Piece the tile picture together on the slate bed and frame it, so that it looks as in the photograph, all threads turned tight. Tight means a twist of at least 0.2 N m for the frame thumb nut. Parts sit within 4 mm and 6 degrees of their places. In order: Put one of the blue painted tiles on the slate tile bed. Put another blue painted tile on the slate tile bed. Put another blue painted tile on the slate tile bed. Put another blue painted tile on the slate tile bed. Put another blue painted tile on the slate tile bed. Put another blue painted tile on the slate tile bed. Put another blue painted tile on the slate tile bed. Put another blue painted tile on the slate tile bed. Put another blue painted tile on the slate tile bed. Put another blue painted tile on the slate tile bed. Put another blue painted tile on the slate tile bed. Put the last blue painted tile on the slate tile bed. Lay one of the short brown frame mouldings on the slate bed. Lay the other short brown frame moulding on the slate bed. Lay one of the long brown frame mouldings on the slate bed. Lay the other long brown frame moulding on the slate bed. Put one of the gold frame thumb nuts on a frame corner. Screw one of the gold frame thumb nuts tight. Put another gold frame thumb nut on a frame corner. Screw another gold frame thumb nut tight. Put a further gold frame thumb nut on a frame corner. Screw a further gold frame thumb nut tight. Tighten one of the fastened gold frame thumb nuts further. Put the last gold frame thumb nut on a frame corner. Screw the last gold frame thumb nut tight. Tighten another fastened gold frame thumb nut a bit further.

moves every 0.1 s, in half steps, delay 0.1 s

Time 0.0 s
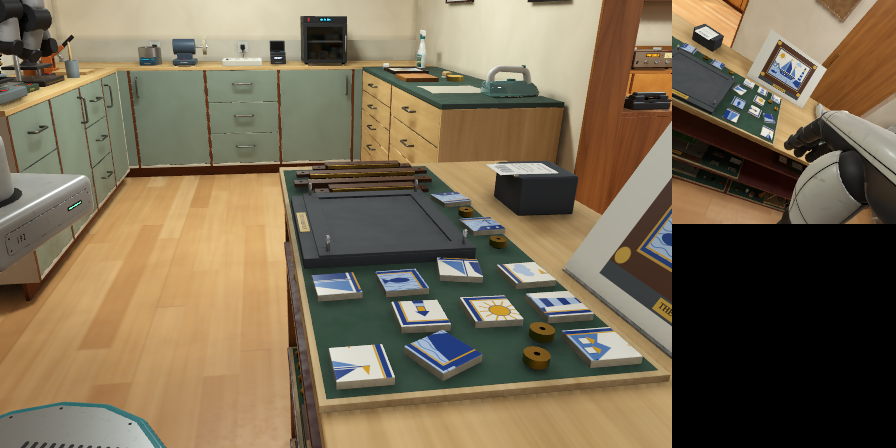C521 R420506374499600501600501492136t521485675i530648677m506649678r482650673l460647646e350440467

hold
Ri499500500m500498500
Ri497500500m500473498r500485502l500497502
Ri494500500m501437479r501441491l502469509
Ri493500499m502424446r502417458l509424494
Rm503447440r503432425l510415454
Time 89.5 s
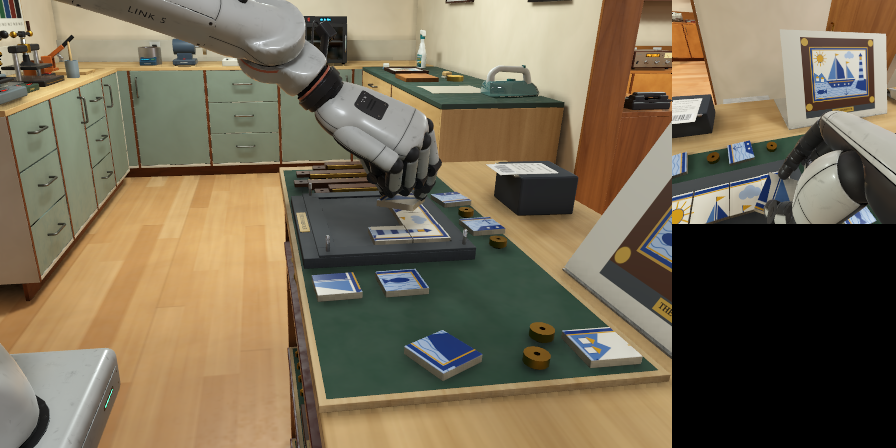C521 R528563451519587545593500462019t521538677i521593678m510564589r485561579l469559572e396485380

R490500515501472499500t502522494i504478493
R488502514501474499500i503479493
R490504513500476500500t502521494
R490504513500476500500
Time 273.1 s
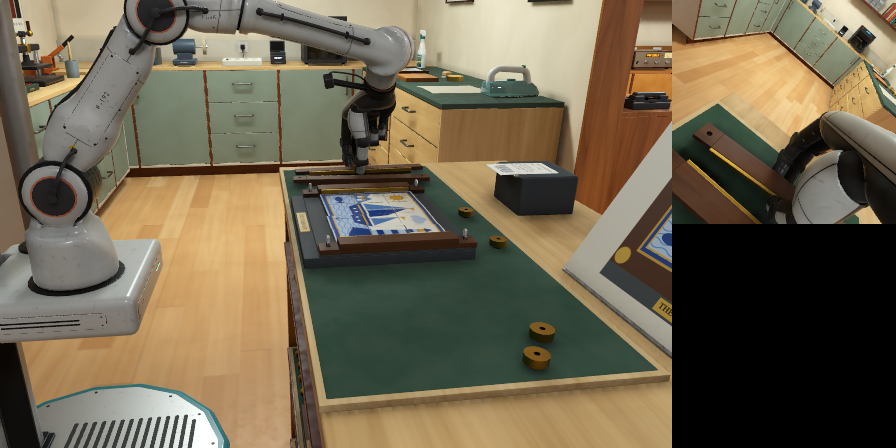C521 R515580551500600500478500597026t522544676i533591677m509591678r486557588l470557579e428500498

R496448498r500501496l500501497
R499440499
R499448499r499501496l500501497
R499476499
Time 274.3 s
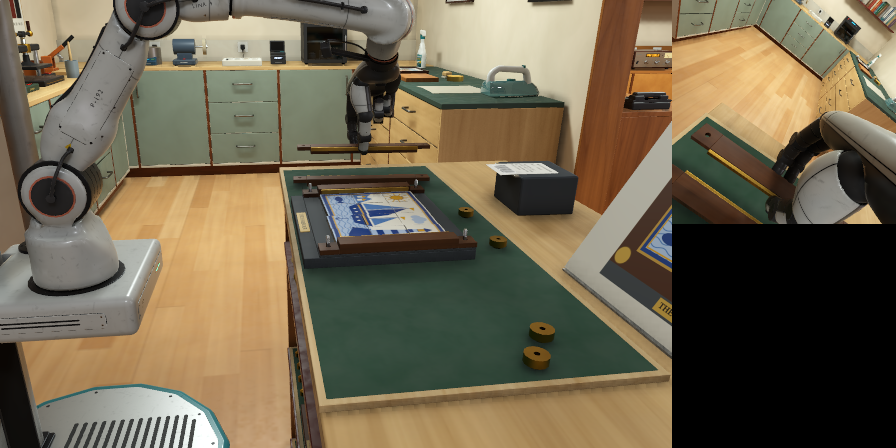C521 R519566542499600499496501600026t522543676i533591677m509591678r486560579l469559572e423496493

R542486388501566499500
R544492386500568500500
R544496386499568499500
R544496386497568497500
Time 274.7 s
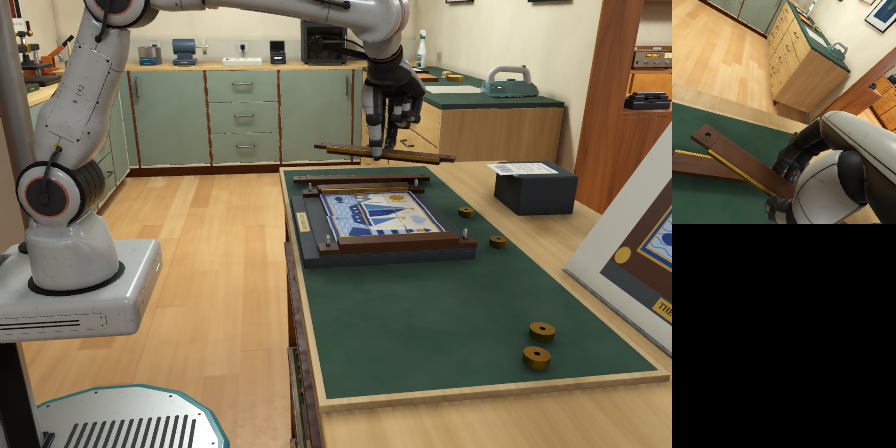C521 R527564522498600501538500592026t522543676i533591677m509590678r486560579l469559572e417493488

R544496386497568497500
R542500391497566497500
R541504392497564497500
R538506398497562497500
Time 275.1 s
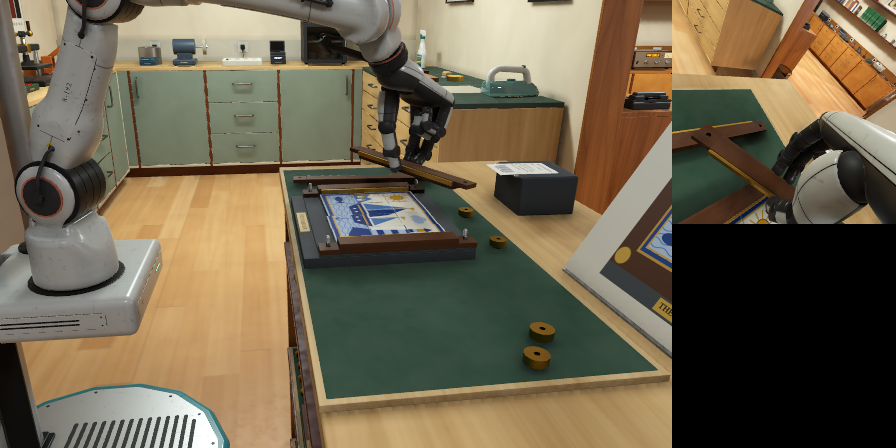C521 R538565495498600501582501557026t521543676i533591677m510590678r486560579l469559572e412491483

R536510407497556497500
R530512424496546496500
R521510444496534496500
R511504468496520498500
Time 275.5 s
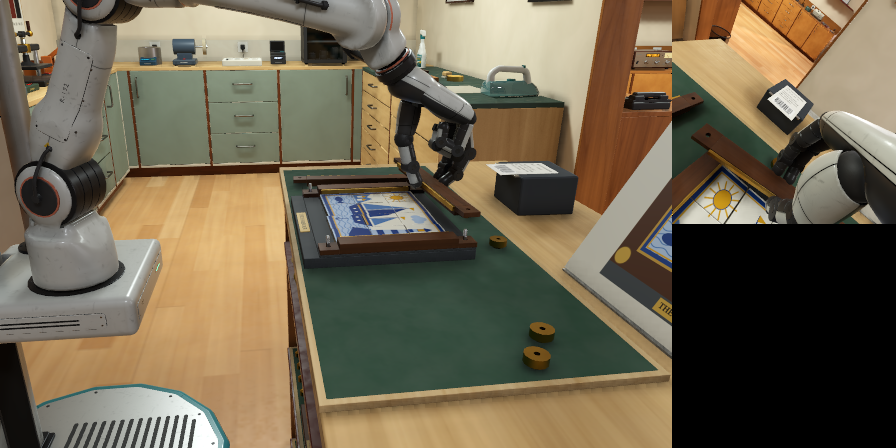C521 R544567478499600502597501525026t521543676i533591677m510590678r486560579l469559572e413492482

R503500489496508498500
hold
hold
hold
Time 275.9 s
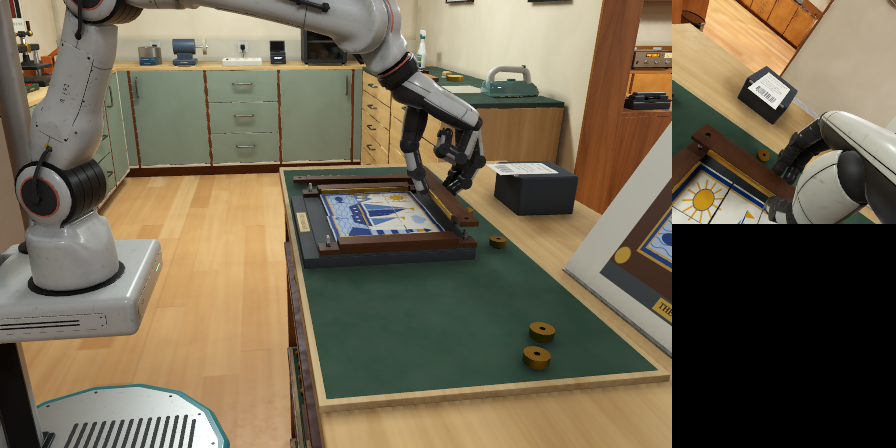C521 R546568473500600500599500516026t521543676i533591677m510590678r486560579l469559572e413492481

hold
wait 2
R499496501
hold
hold
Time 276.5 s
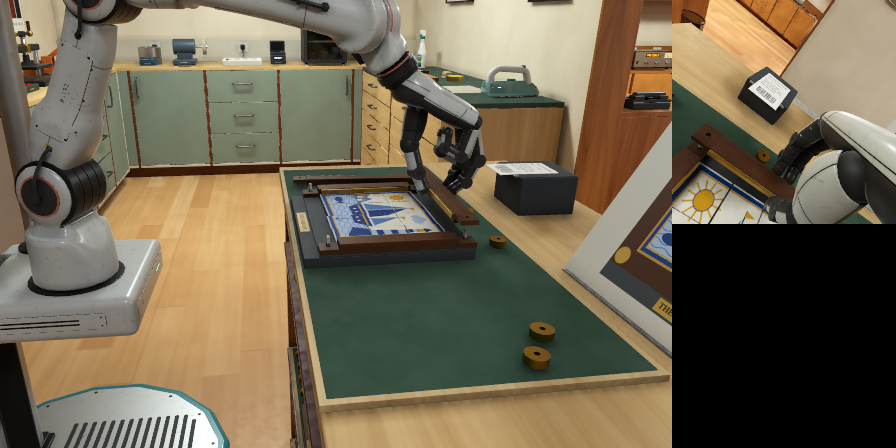C521 R546568474500600500599500516026t521543676i533591677m510590678r486560579l469559572e413492482

hold
R496506501500498500500
R494512503
R496514501
R497512500
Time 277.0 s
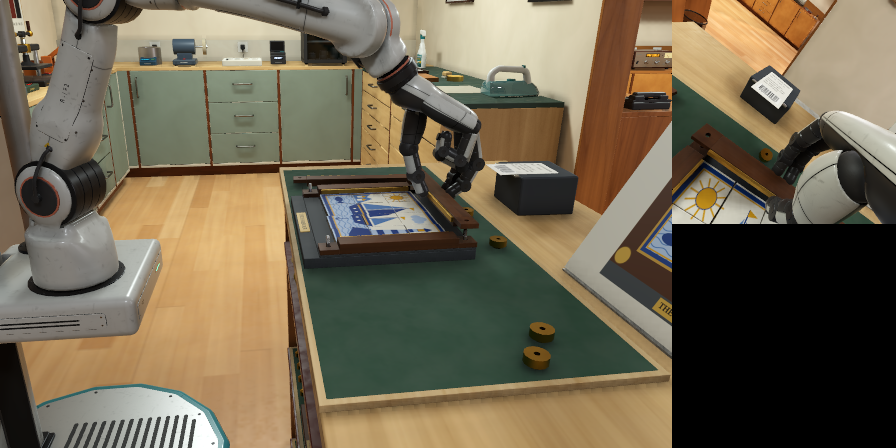C521 R546570474500600500599500517026t521543676i533591677m510590678r486560579l469559572e413492482

R497508500
hold
R499498501
R500498500
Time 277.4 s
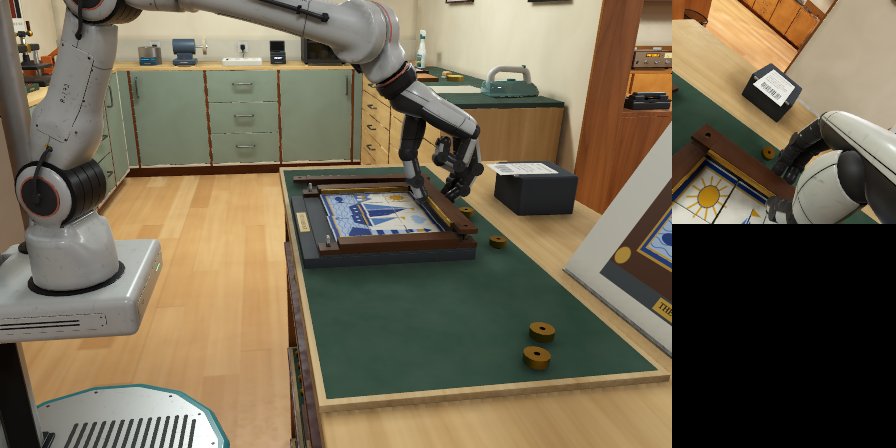C521 R546572474500600500599500517026t521543676i533591677m510590678r486560579l469559572e413492482

hold
R499498496
R496498496
R494500497
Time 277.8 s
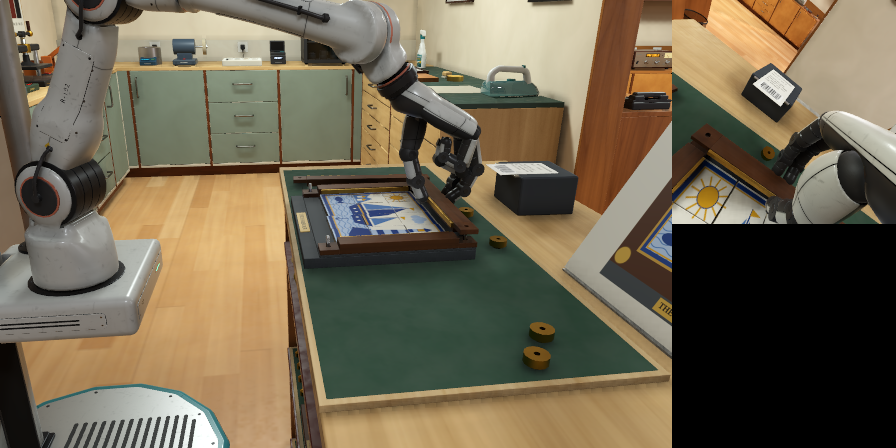C521 R546572474500600500599500517026t521543676i533591677m510590678r486560579l469559572e413492482

R493500498
hold
R499498501t503526492i499488497m498486495r500501500
R501500501
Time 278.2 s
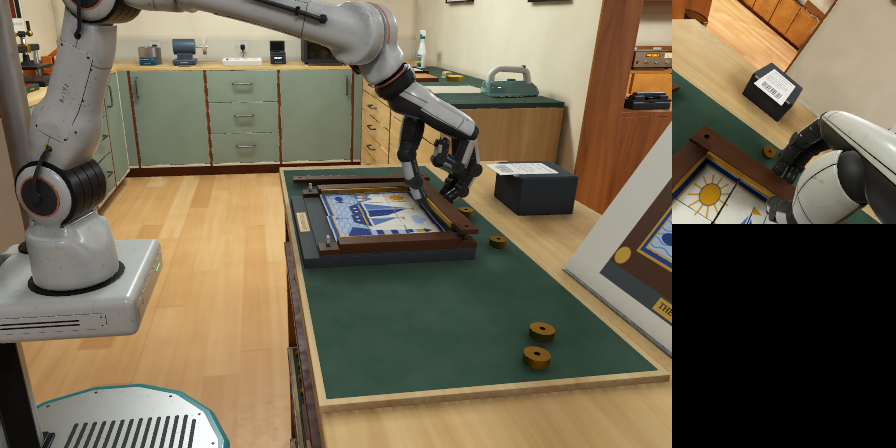C521 R545572474500600500599500517026t521543676i533591677m510591678r486560579l469559572e413492482

R501500501
R503500500
hold
R499500499
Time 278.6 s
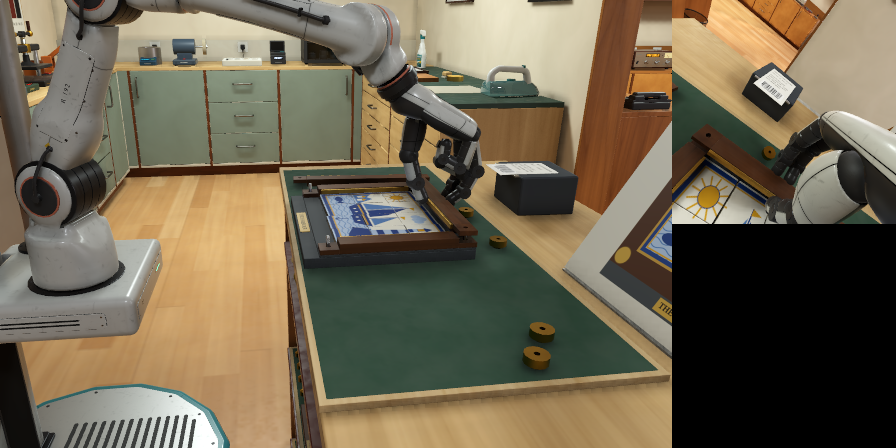C521 R546573474500600500599500517026t521543676i534591678m509590678r486561580l469559572e414492482

R499500499
R499502499
R499502499
hold
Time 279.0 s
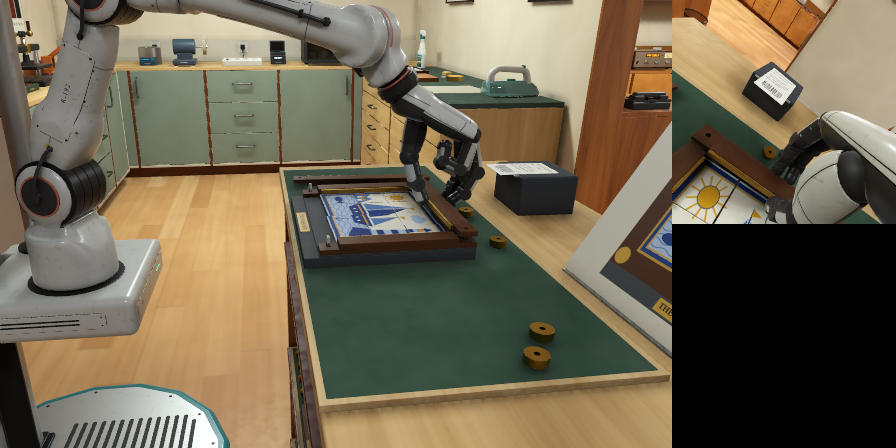C521 R546573474500600500599500517026t521543676i534591678m509590678r486561580l469559572e414492482

hold
R497492500501502499500
R494486500501504499500
hold
R496494501
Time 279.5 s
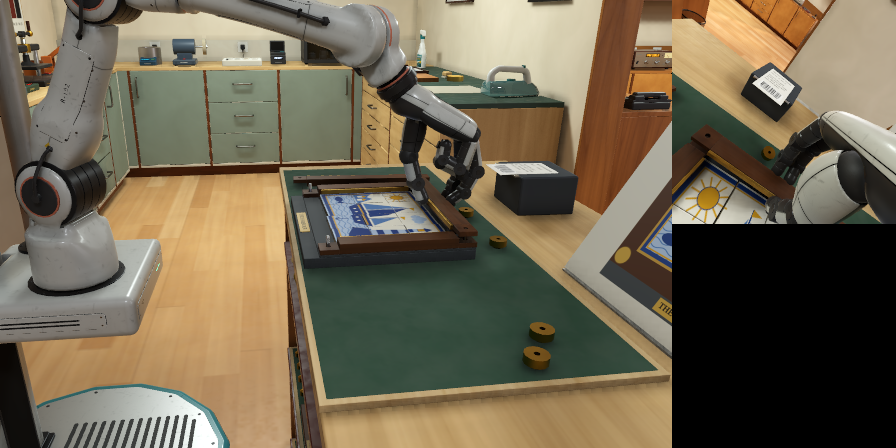C521 R546572474500600500599500515026t521543676i534590678m509590678r486561580l469559572e413492482

R496500501
hold
hold
R500498500
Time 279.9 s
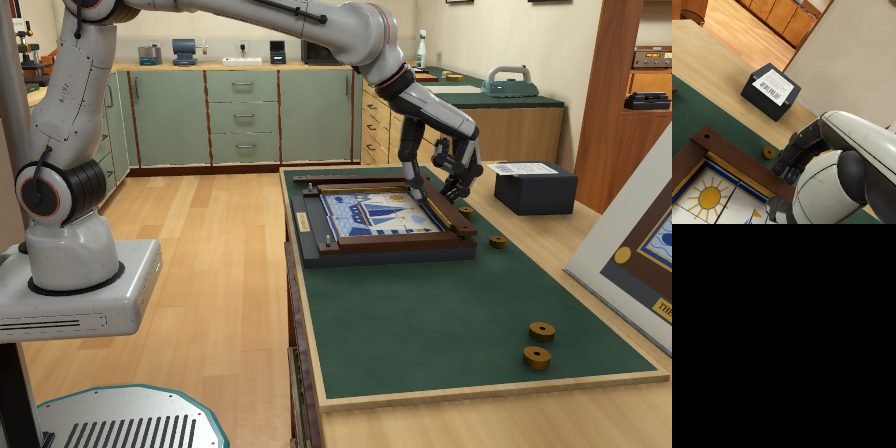C521 R545572474500600500599500515026t521543676i534590678m509590678r486561580l469559572e413492482

hold
R500498500
R500498500
hold
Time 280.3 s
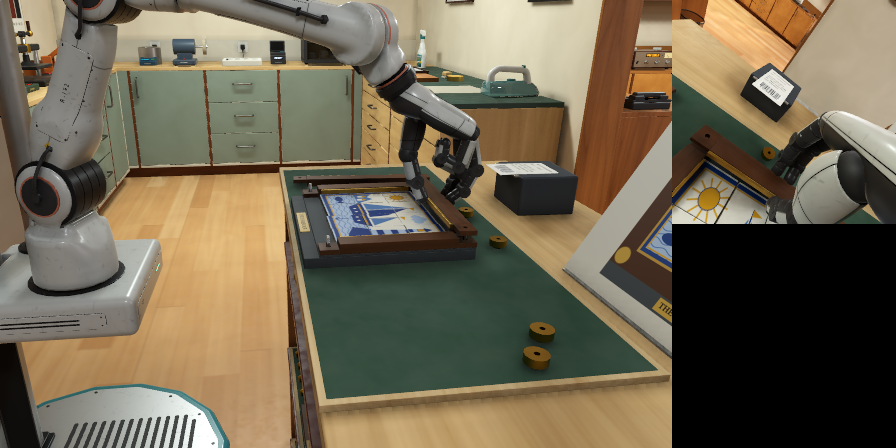C521 R546572474500600500599500515026t521543676i534590678m509590678r486561580l469559572e413492482

hold
R497498500
hold
R497500500
R499500499t504527491
R500500500
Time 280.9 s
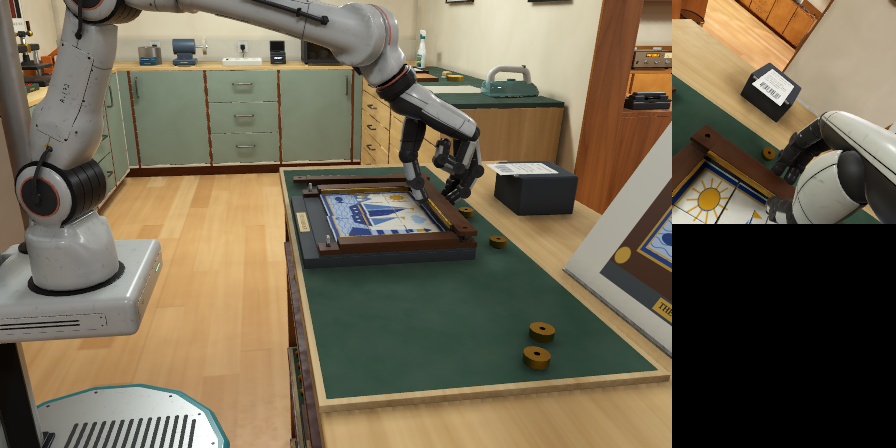C521 R546573475500600500599500515026t521543676i534590678m509590678r486561580l469559572e413492482

R500500500
R500502500
hold
R497502500
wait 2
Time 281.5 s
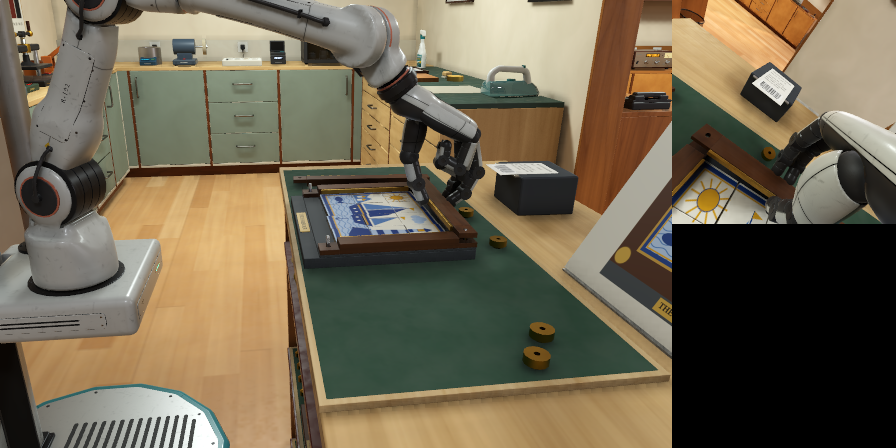C521 R546573475500600500599500515026t521543676i534591678m509590678r486561580l469559572e414492482

R497490500
R497482500
R496482498
R493490498
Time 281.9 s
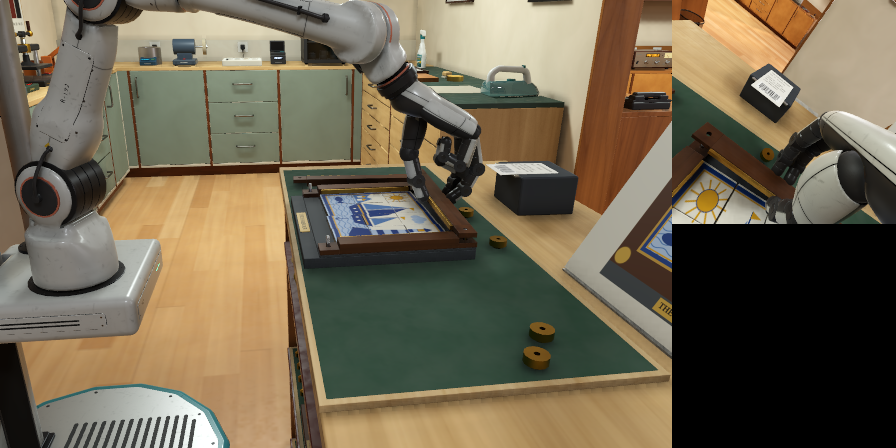C521 R546571474500600500599500515026t521543676i534591678m508590678r486561580l469559572e413492482

R493498498
R496502498
R500504500
R501502501
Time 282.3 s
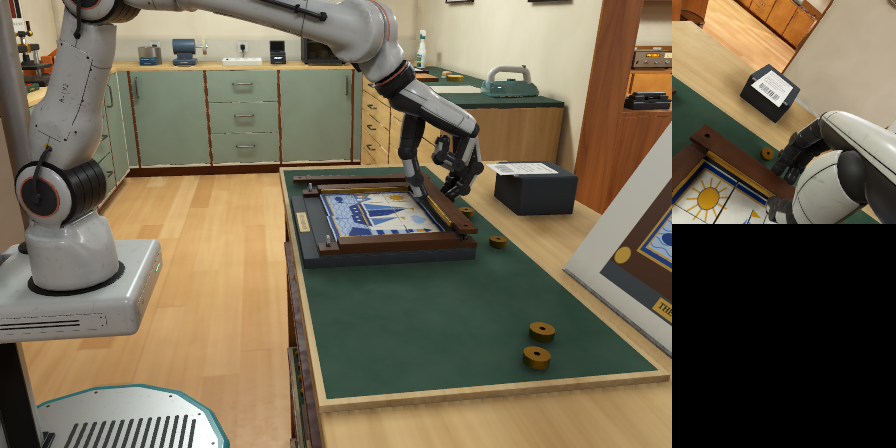C521 R546571474500600500599500515026t521543676i534591678m508590678r486561580l469559572e413492482

R500500500
R497498497
R494498497
R493498498
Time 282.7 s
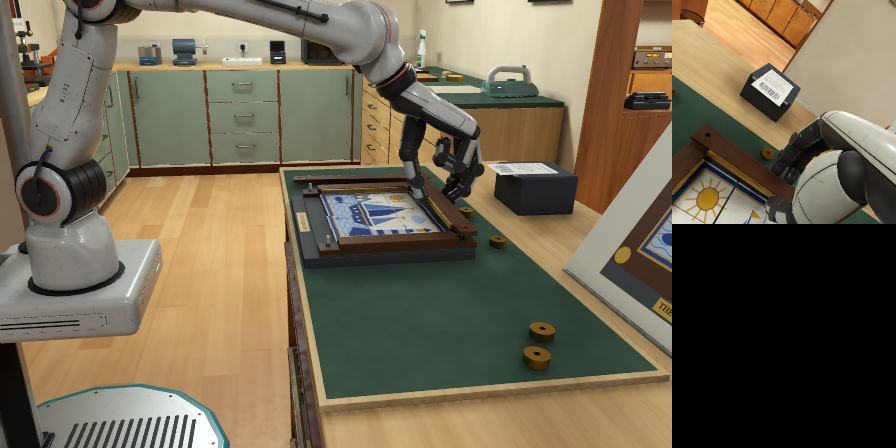C521 R546572474500600500599500515026t521543676i534591678m508590678r486561580l469559572e413492482

R493500498
R496500501
hold
R501498501
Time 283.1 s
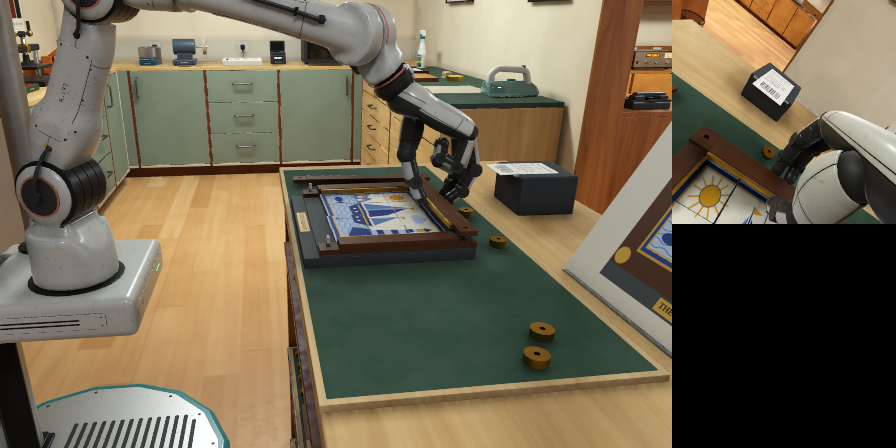C521 R545572474500600500599500515026t521543676i534590678m509591678r486561580l469559572e412491482

R504500502
hold
R499500499
hold
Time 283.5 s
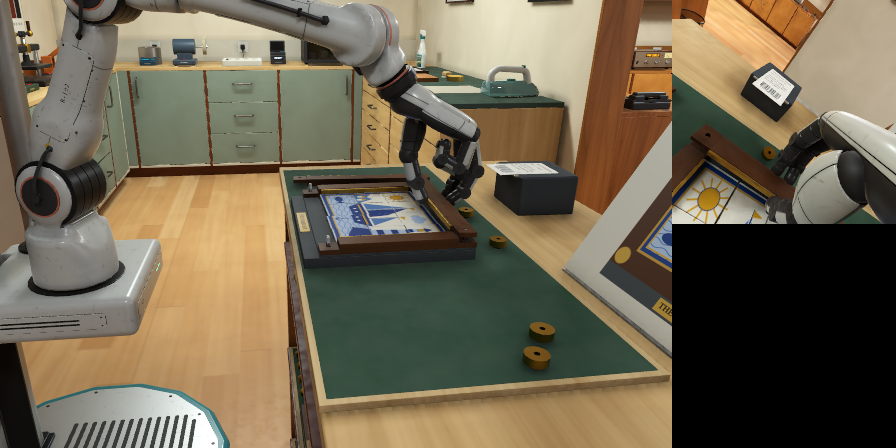C521 R546573474500600500599500515026t521543676i534591678m508590678r486561580l469559572e413492482

hold
R500500500
R500502500
R499504501
R497502500
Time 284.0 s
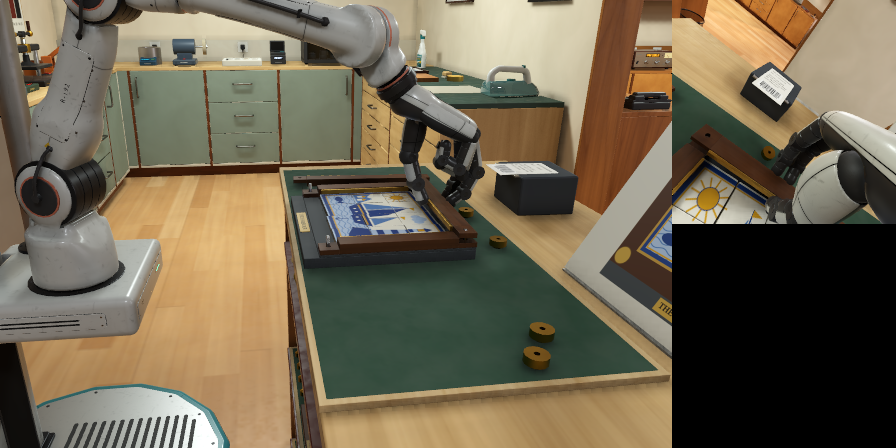C521 R546573474500600500599500515026t521543676i534591678m508590678r486561580l469559572e414492482

hold
hold
hold
R497490500500504500500
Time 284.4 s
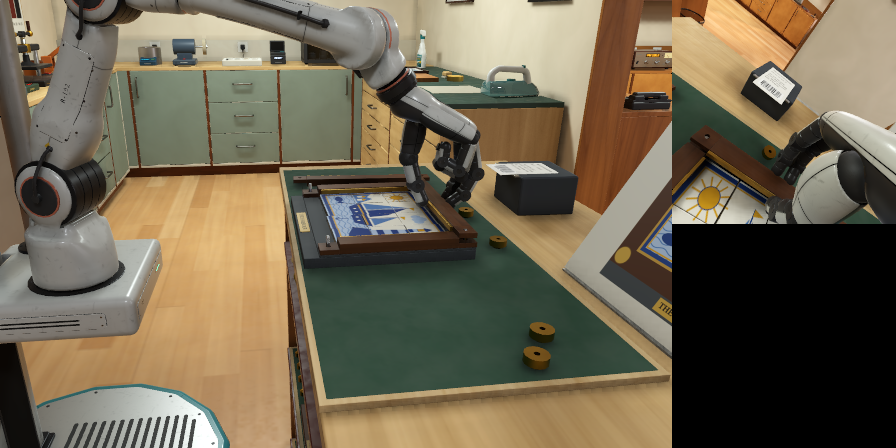C521 R546574474500600500599500515026t521543676i534591678m508590678r486561580l469559572e414492482

R496484501500506500500
R494488500
R494496500500502500500
R494500500
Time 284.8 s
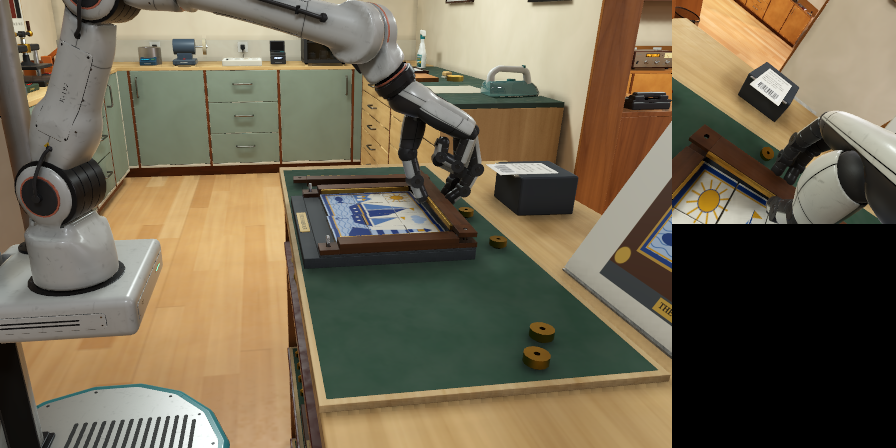C521 R546572474500600500599500513026t520543676i534590678m509591678r486561580l469559572e413491482

R494498500
R497498500
R501498499t506526492i498488496
R503498500
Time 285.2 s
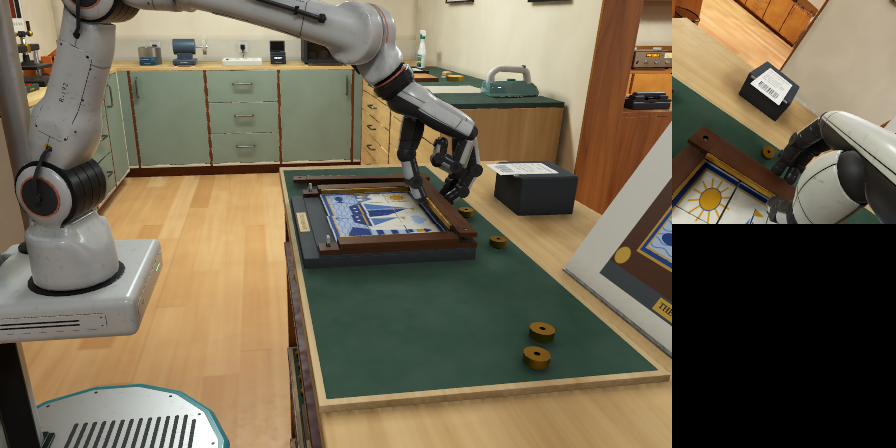C521 R545572474500600500599500513026t520543676i534590678m509591678r486561580l469559572e412491482

hold
R500500500
R503500500
R500498500
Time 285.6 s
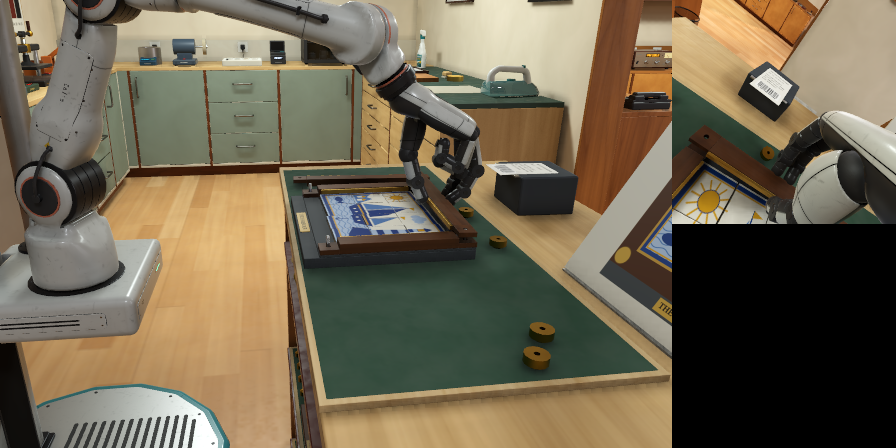C521 R546572475500600500599500513026t521543676i534590678m508591678r486561580l469559572e413492482

R496498498
R494498500
R496500498
R497500500
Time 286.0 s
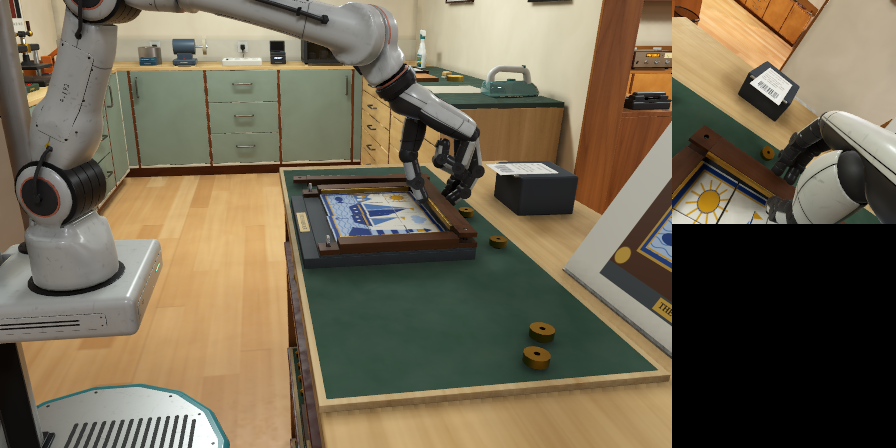C521 R546573474500600500599500513026t521543676i533590678m508591678r486561580l469559572e413492482

R500500500
R500502500
R500504500
hold
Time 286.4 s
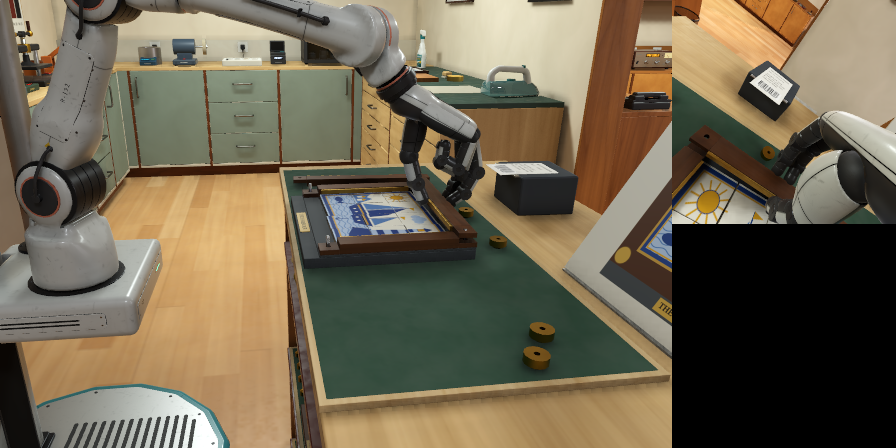C521 R546573475500600500599500513026t521543676i533590677m508590678r486561580l469559572e413492482

hold
R497492500
R497482500
R496482498
R494488497500500500500
